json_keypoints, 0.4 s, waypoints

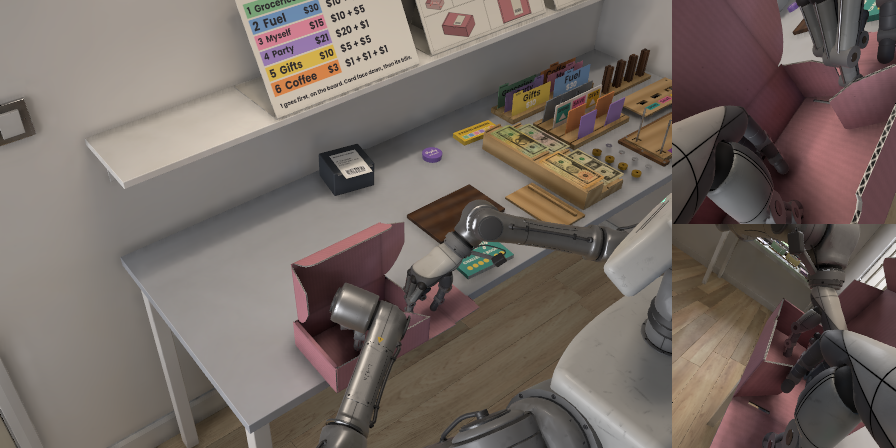R 596 -121 47, 2 20 -98, 14 97 21, 30, tips 13 19 134, 16 82 135, 7 47 80, -11 44 71. L 642 22 19, 1 0 -100, -84 54 -1, 19, tips 15 -26 134, 16 -75 135, 7 -47 80, -11 -43 71. Base. Camera -199 664 1198, 63 -45 -63, -60 -80 -3
{"right": {"points": [593.2, -145.8, 164.0, 592.5, -145.4, 41.5, 599.7, -97.2, 51.7], "thumb": [13.4, 18.7, 133.8], "index": [16.3, 82.2, 135.2], "middle": [6.9, 47.2, 80.1], "ring": [-11.0, 43.6, 71.3]}, "left": {"points": [641.2, 22.4, 138.6, 625.6, 32.4, 18.4, 658.3, 11.5, 18.7], "thumb": [14.6, -26.2, 133.8], "index": [16.2, -75.1, 135.2], "middle": [6.8, -47.3, 80.4], "ring": [-10.8, -43.4, 71.5]}, "base": [0.0, 0.0, 0.000]}

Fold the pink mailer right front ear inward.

{"right": {"points": [585.9, -134.0, 163.2, 585.8, -133.6, 40.6, 593.1, -84.8, 51.1], "thumb": [13.6, 19.1, 133.5], "index": [16.8, 83.8, 135.3], "ring": [-11.0, 43.7, 71.8]}, "left": {"points": [640.3, 25.4, 116.7, 615.7, 40.8, -3.4, 665.1, 9.8, -3.3], "thumb": [12.5, -13.9, 134.9], "index": [14.3, -90.6, 136.3], "middle": [6.8, -46.9, 80.4], "ring": [-10.8, -43.1, 71.8]}, "base": [0.1, 0.0, 0.000]}
